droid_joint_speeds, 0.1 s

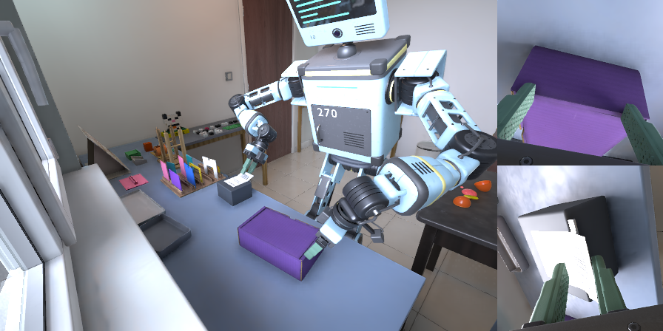R joints 83 59 -100 133 13 -75 5, 436 -247 94, 67 -4 -74, -74 7 -67, 26. L joints 81 39 -68 71 92 -69 -59, 586 221 84, 6 -46 -89, 99 14 0, 91. Torso joints 455. Base. Camera 1029 474 552, -59 -69 -41, -74 67 -7

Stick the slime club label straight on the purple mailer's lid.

[-0.01, -0.01, 0.00, 0.00, -0.01, -0.01, 0.00, 0.79, 0.00, 0.00, 0.00, 0.00, 0.00, 0.00, 0.00, 0.18, 0.000, 0.000, 0.000, 0.00]
